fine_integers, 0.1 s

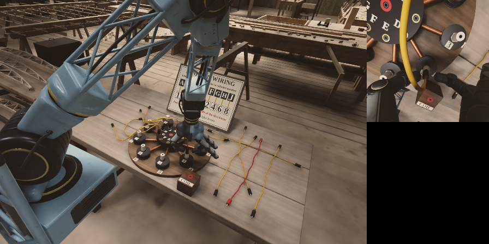R 558 -169 957, 6 2 -100, 42 -91 0, 28, tips 0 -27 157, 30 125 157, 0 25 160, -30 124 157. Base. Camera -123 -454 1621, 75 35 -56, 46 -88 6
55848,-16857,95689,-30562,-6782,-930,2836,0,-2707,15730,3034,12455,15711,0,2459,15999,-3034,12421,15721,0,0,0

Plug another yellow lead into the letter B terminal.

55834,-16732,95678,-30701,-6952,-95,2821,0,-2717,15757,3034,12472,15742,0,2449,16008,-3034,12443,15701,4,0,-2
